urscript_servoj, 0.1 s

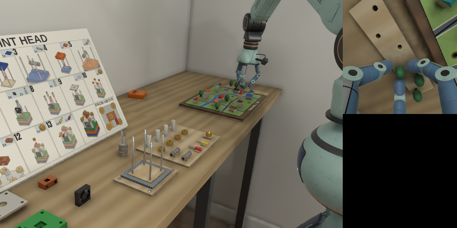R joints 49 48 79 8 48 -84, 372 -452 31, 0 0 -100, 87 50 0, 26, tips 0 -21 147, 18 11 147, -18 10 147. Torso joints 269. Base. Camera 10 850 380, 45 -82 -36, -86 -50 7
servoj([0.8491, 0.8347, 1.3804, 0.1428, 0.8390, -1.4595])
rq_move(208)
set_thumb([0.000, -0.021, 0.147])
set_index([0.018, 0.011, 0.147])
set_middle([-0.018, 0.010, 0.147])
set_torso([0.269])
set_base([0.000, 0.000, 0.0000])

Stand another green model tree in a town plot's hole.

servoj([0.8494, 0.8341, 1.3814, 0.1431, 0.8386, -1.4600])
rq_move(221)
set_thumb([0.000, -0.015, 0.147])
set_index([0.014, 0.008, 0.147])
set_middle([-0.013, 0.008, 0.147])
